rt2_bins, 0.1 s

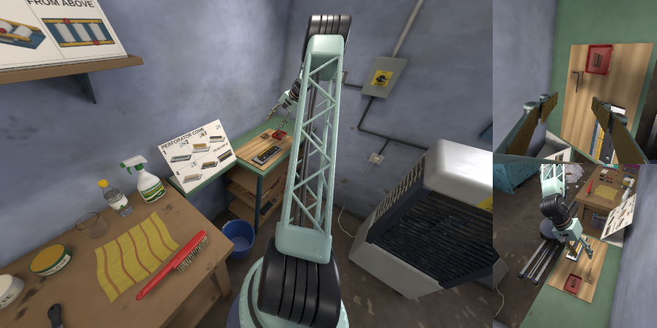R 627 -827 1039, 49 6 -87, -87 0 -49, 90. Base. Camera 36 147 1600, 50 -57 -65, -75 -66 0

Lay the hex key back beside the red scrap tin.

1 128 128 128 128 128 128 125 128 128 128
